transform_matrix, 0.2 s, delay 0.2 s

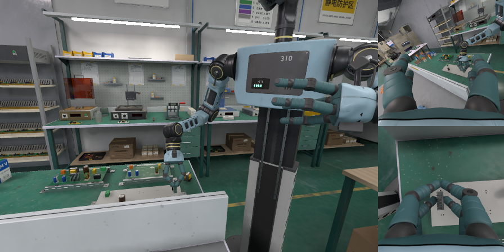R 357 -266 87, 33 35 -88, 73 -69 0, 0, tips 19 -7 131, 19 6 131, -19 11 132, -19 -15 131. L 404 100 453, 6 -100 -7, -90 -2 -43, 112, tips 19 66 131, 19 -66 131, -19 -66 131, -19 66 131. Base. Camera 826 175 500, -76 -60 -25, -62 78 2
right matrix: 0.601 0.726 0.333 0.357 0.637 -0.688 0.349 -0.266 0.483 0.002 -0.876 0.087; gripper: 0.000; thumb: 0.019 -0.007 0.131; index: 0.019 0.006 0.131; middle: -0.019 0.011 0.132; ring: -0.019 -0.015 0.131
left matrix: -0.427 -0.902 0.060 0.404 -0.090 -0.024 -0.996 0.100 0.900 -0.431 -0.070 0.453; gripper: 0.112; thumb: 0.019 0.066 0.131; index: 0.019 -0.066 0.131; middle: -0.019 -0.066 0.131; ring: -0.019 0.066 0.131
base: 0.000 0.000 0.000

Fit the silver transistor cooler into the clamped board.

right matrix: 0.774 0.469 0.426 0.355 0.411 -0.883 0.226 -0.316 0.482 0.001 -0.876 0.110; thumb: 0.019 -0.004 0.130; index: 0.019 0.001 0.129; middle: -0.019 0.004 0.129; ring: -0.019 -0.009 0.129
left matrix: -0.428 -0.902 0.061 0.404 -0.090 -0.024 -0.996 0.100 0.899 -0.432 -0.071 0.453
